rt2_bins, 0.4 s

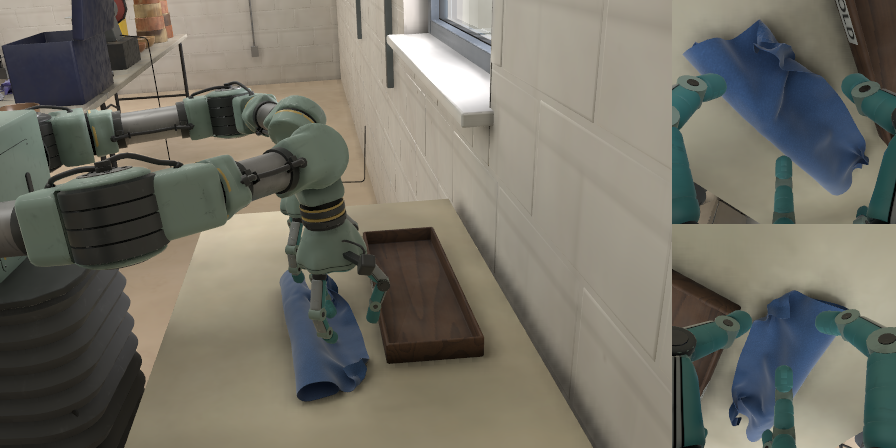R 597 -132 111, 11 0 -99, -99 -4 -11, 60, tips 0 -38 146, 33 19 147, -33 19 146. L 550 94 99, 6 0 -100, 100 5 6, 104, tips 0 60 146, 52 -30 146, -52 -30 147. Base. Camera 621 -957 596, -3 92 -38, 100 1 -6

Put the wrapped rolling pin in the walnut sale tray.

0 102 62 139 128 128 128 148 128 129 128 128 128 128 128 128 128 99 68 122 128 137 150 68 128 128 128 128 128 128 128 128 128 128 128 128
